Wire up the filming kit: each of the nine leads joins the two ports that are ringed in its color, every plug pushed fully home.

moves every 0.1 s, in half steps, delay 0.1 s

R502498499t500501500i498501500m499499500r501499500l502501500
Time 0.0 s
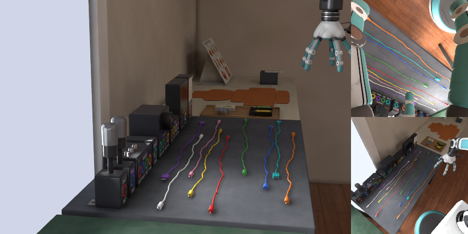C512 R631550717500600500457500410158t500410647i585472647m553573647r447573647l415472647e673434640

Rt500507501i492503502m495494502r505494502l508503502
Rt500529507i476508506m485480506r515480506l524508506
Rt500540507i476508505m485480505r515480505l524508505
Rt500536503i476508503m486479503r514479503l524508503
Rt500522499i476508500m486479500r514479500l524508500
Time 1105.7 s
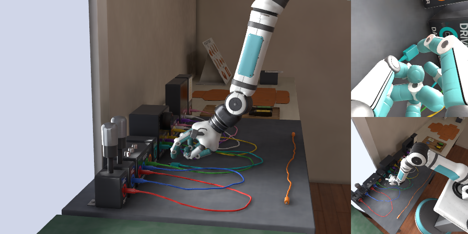C512 R508617660435574519504479598028t500514624i531490647m519527647r516489602l522508579e585475652

R504524499
R502520502
R502510502
hold
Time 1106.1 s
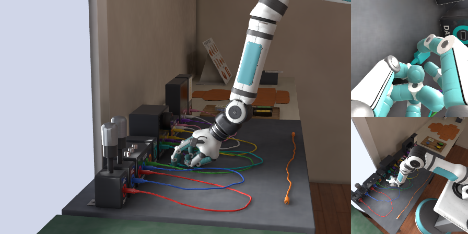C512 R508623660435574520506479598028t500514624i531490647m519527647r516489602l522508579e583480651

hold
Ri490503500m494492500
hold
hold
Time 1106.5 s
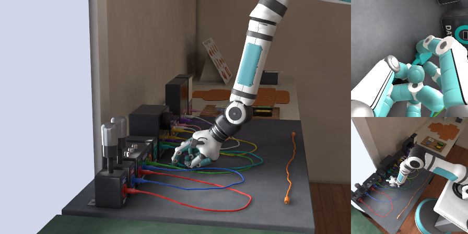C512 R508623660435573520506479598025t500514624i526491648m516522647r516489602l522508579e583481651

Ri493503498m495493499
Ri490505496m495490497
Ri487507494m494488496
Rt500513478i486509493m494486494
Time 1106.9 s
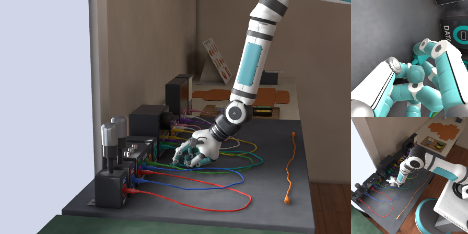C512 R508623660435573520506479597023t500515623i522491647m513520648r516489602l522508579e583481651

Ri486510492m494484493
Rt500513477i487512492m495483492
Ri488513491m497483491
Ri489515492m500483492
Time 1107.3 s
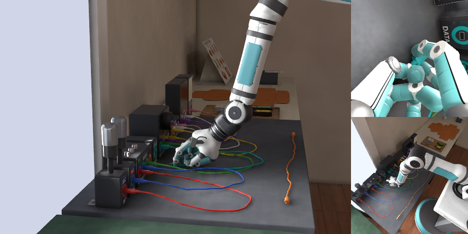C512 R508622660435573520506478597022t500515624i520491646m511520647r516489602l522508579e583480651

Ri491516492m502482492
R506504501
R506502501
R504498501
R504492501
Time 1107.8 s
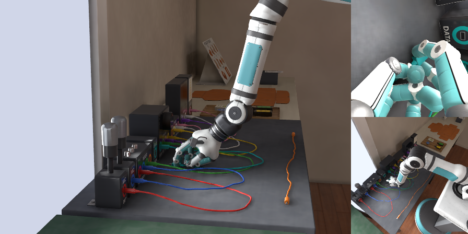C512 R508622660435573520506479597023t500515623i521492646m512520647r516489602l522508579e583480651

R504488501
R502482502
R502482502
R502486502
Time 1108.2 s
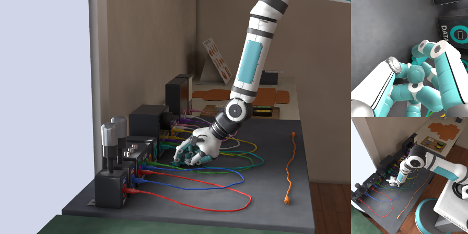C512 R508620660435574520506479598023t500515623i520492646m511520646r516489602l522508579e584478651

hold
hold
hold
R494478503498496500500
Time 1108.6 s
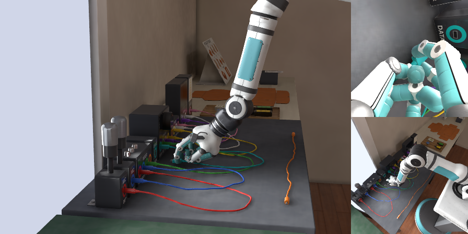C512 R508619660435574520506479598023t500515623i520492646m511520646r516489602l522508579e584477651

R489458506498492500500
R485442507500488500500
R481438508500488502500
R475434507500490502500
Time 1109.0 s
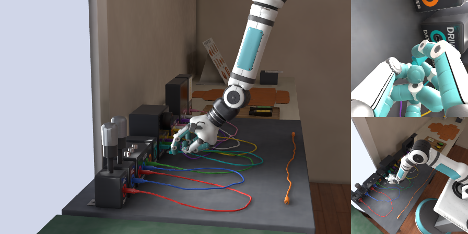C512 R505608661433573515499479598023t500515623i520492646m511520646r516489601l523508579e587469654

R471438506500492502500
R464448505500496502500
R464466505500500502500
R496498503501502504500
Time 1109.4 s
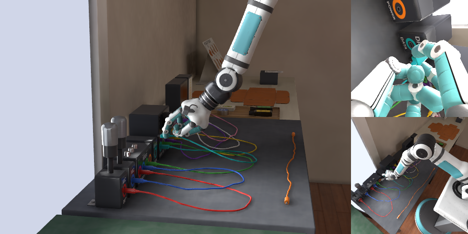C512 R498598662432572513495479598023t500515623i520492646m511520646r516489601l523508579e589463656

R531528502
R537550503501502504500
R523558504501504506500
R511560502503502506500
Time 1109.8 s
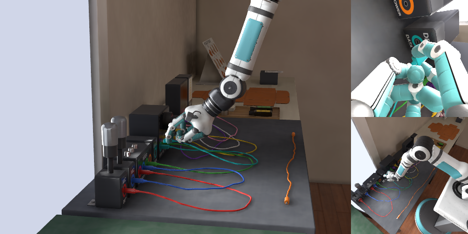C512 R502607662430570515498478597023t500516623i520492646m511520646r516488601l523508578e586469655

R502548502503502506500
R500526502
hold
hold
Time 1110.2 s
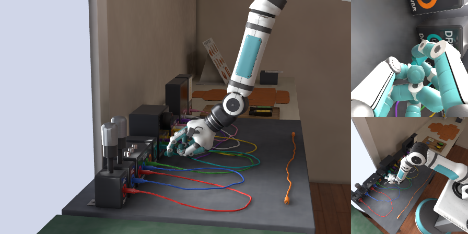C512 R502614662429568516500476597023t500516623i520492646m511520646r516488601l523508578e584476654

hold
R494498503
R486496503502500500500
R484496503
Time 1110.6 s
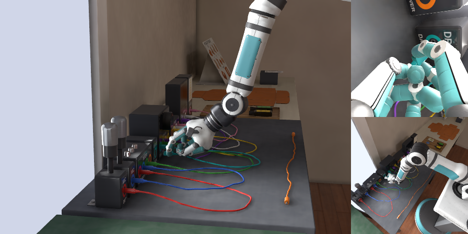C512 R501614662429568516500476597023t500516623i520492646m511520646r517488601l523508578e584476654

R486496503502500500500
R489496504
R493498503
R494498503
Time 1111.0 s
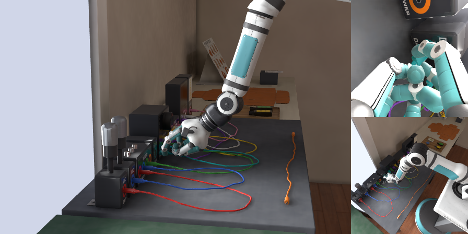C512 R498614663429568517499475597023t500516622i520492646m511520646r517488601l523508578e584477654

R496498503
R499498504
hold
R498498502
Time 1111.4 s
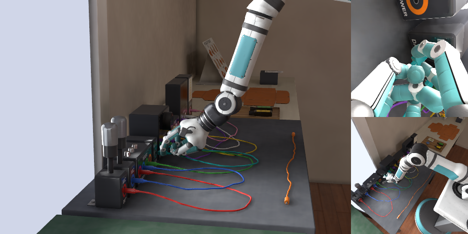C512 R497614663429568517499475597023t500516623i520491645m511519646r517488601l523508578e584478655

R498498500
hold
R498498502
R498498502
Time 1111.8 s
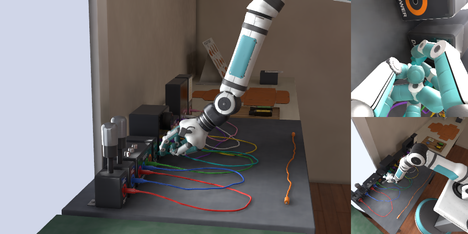C512 R496614663429568517499475597023t500516622i519491645m510519646r517488601l523508578e584478655

R498498502
R498496502
hold
hold
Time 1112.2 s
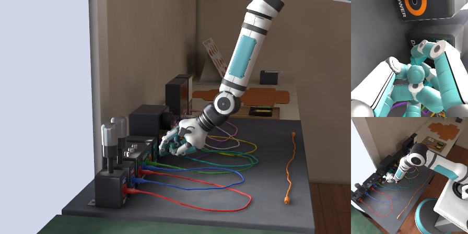C512 R496614663429568517499475597022t500516622i519491645m509519645r517488601l523508578e583478655

hold
hold
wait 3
R498498502
R497498505500500502500
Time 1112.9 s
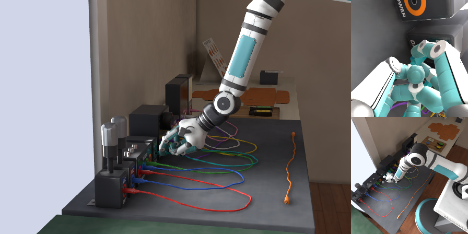C512 R496614663429568517499475597022t500516622i519491645m509518645r517488601l523508578e583478655

R494498503
R494498501500500502500
R494496503501500504500
R495496505
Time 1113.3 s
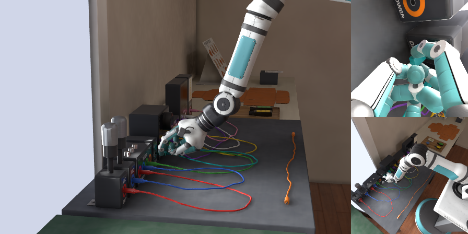C512 R495614663428567518500474597021t500516622i519491645m507517644r517488601l523508578e583479655

R493496505500500502500
R493496503500500502500
hold
hold
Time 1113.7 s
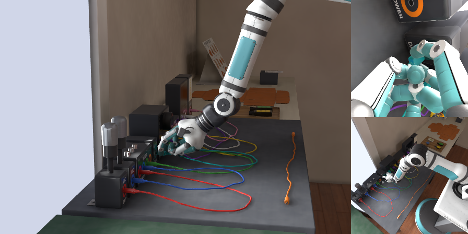C512 R495614663427566518500474597020t500516621i518490645m506517643r517488600l523508578e583479655

hold
R493496503500500502500
R491496506
R489496506
R489496504500500502500
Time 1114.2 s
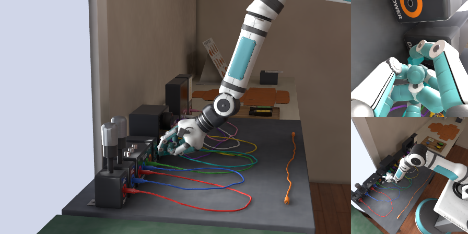C512 R494613664427566518500474596019t500516622i517490644m504516642r517488600l523508578e583480655

R489496504
hold
hold
R495496505498500498500
R501496504497500496500
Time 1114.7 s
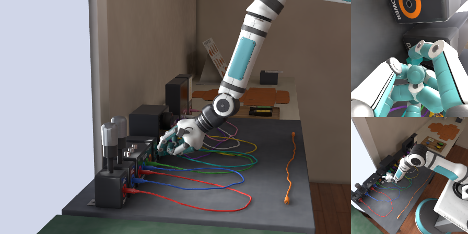C512 R494613664427566518500473596019t500516621i516490643m503516642r517488600l523508578e583480655

R502498502499500494500
R504498501499502494500
hold
R503498504500500498500
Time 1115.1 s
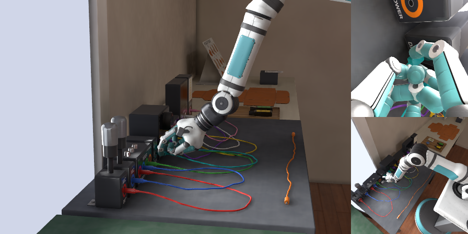C512 R495613664429569518499474597020t500516622i517490644m505516643r517488600l523508578e583478655

hold
hold
R499498504
R497500507498500498500
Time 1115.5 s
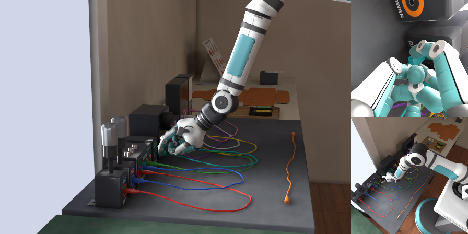C512 R495613664430569517499474597020t500517622i518490645m505516643r517488600l523508578e583478655

hold
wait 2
R499498504
hold
R501498504
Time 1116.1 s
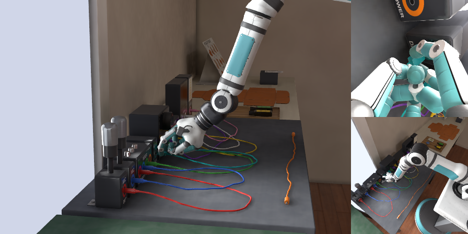C512 R495614664430570517498475597020t500517621i517490645m505516643r517488600l523508578e583478656

R503498504502498500500
R505496503504494499500
R505496503504492499500
R503496504504494499500
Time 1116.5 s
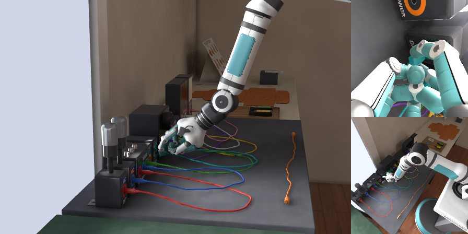C512 R495613664430570515494473596021t500517621i518490645m506517644r517488600l523508578e584478656

hold
hold
hold
R504498501
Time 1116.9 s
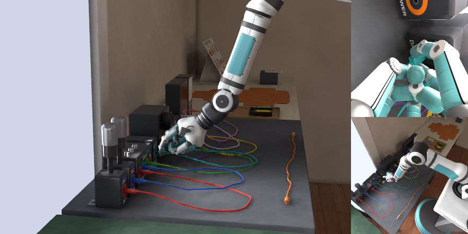C512 R495613664430570515493472596021t500517621i518490645m506517644r517488600l523508578e584477656

R506498501
R506500501499496506500
R506502501500492512500
R505500503501492508500
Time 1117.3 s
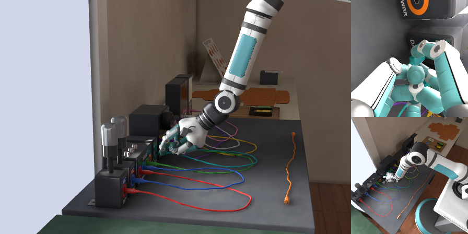C512 R496613664427567513492472596021t500517621i519491645m507517644r517488600l523508577e583478657

R504498501
hold
hold
R500498502500496502500
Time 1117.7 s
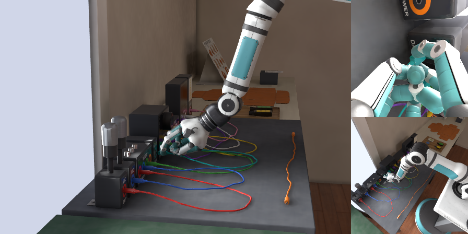C512 R496613664426566513490471595022t500517621i520491646m507517644r517488600l523508577e583478657

R500500502503494504500
R499500504
R498498502500498502500
R496496503
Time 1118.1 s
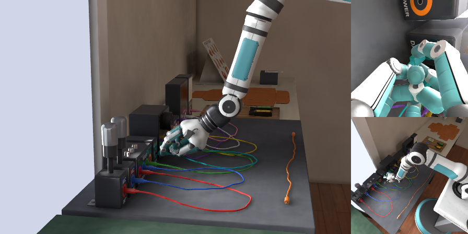C512 R496614664424565511488470595022t500517621i520491646m506517644r517488600l523508577e583479658

R496498503
R494498503
R494496503500500502500
hold
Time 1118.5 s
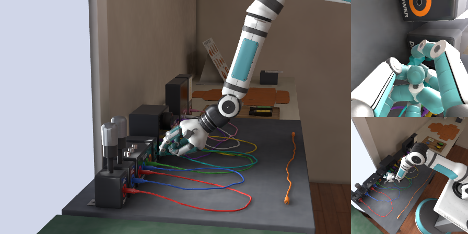C512 R495614664424564511488470594021t500517621i519491645m506517643r517488599l523508577e583480658

hold
hold
R494496503500498502500
R493496503
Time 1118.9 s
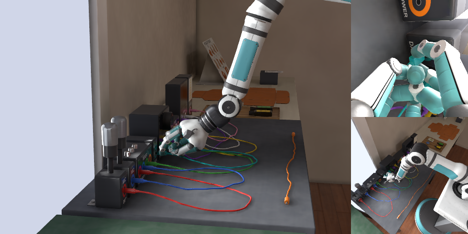C512 R495614664424564511488469594021t500517621i519491645m506517643r517488599l523508577e583480658

R491496506502496502500
R489496506503496504500
R489496506
R489496504501498504500
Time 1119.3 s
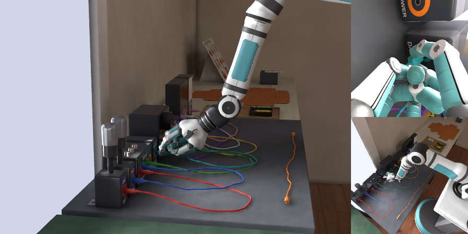C512 R494614665423563510486468594020t500517620i518490644m504515642r517487599l523508577e583480659

hold
hold
R490494502500500500500
R488494502
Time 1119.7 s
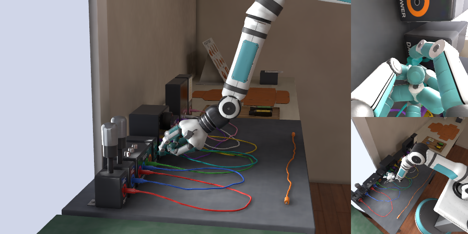C512 R494613665422562509485467593020t500517621i517490644m503515642r517487599l523508577e583481659

R488496502500498502500
R489498504
R487496505500498502500
R487494505i509507505m520505507
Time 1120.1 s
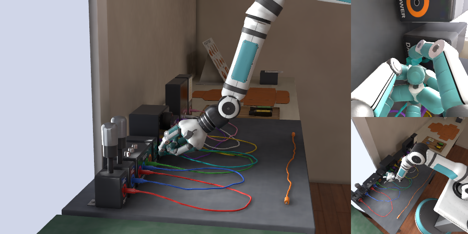C512 R494613665422562508484467593020t500518620i516489643m502515641r517487599l523508577e583481660

Ri512511505m526508508
Ri513513505m527509508
R498498500i508509502m522507505
Ri504505501m516507505
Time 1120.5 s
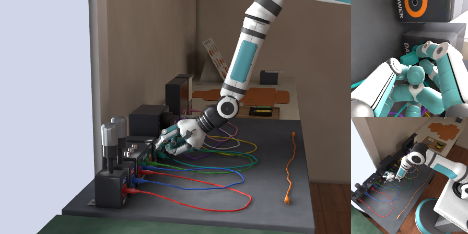C512 R493613665422562508484467593026t500518620i525497648m517517646r517487599l523508577e583481660

R490492502500500502500i500501499m510507505
Ri495497496m504508504
Ri494492496m500510504
R494496501i495493497m498513504
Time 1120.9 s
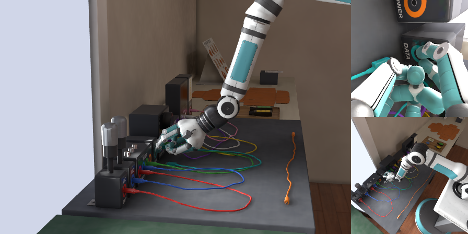C512 R493613665421561508484466593025t500518620i522496646m515515646r517487599l523508577e583481660

R502498502498502498500i499498500m497515504
R512500500495506495500i501501501m498516504
R526498495494510491500i502502502m502511503
R535498491492514489500m506501500
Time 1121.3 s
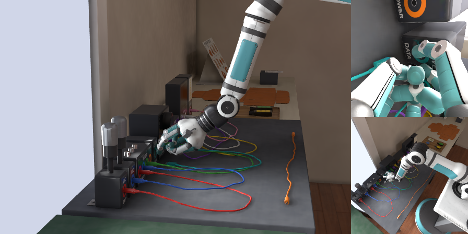C512 R495613665424564510487469594031t500518620i521492646m511530650r517487599l523508577e583479659

R541498490490514488500m504491498
R541498492490514488500m501489497
R534498496492512491500
R526500497493508493500m499495498
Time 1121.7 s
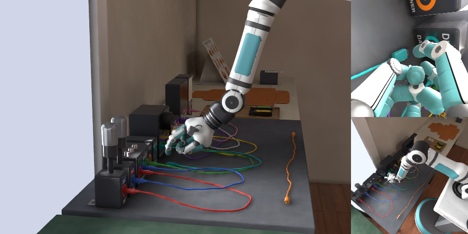C512 R503613663430570513494477597027t500518620i521493647m514521648r517487599l523508577e585474656

R514498497
R506498501500502498500
R502498502
Rm499500500
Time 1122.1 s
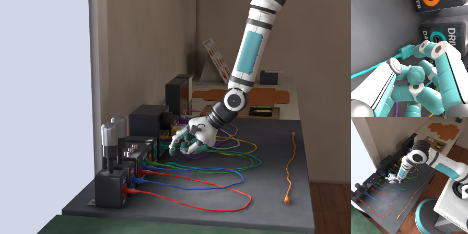C512 R504614662432572513496478598025t500518619i521493647m514518647r517487599l523508577e585473656

Ri510497500m506509500
Ri512496500m507510500
Ri510497500
hold
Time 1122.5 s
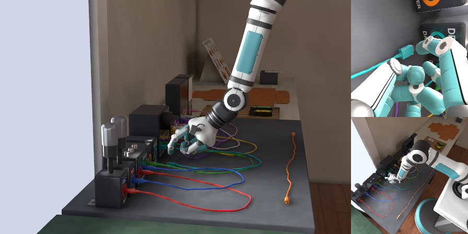C512 R504613662432572513496478597032t500518620i531490647m519527647r517487599l523508577e585473656

hold
hold
hold
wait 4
R502504500500506500500
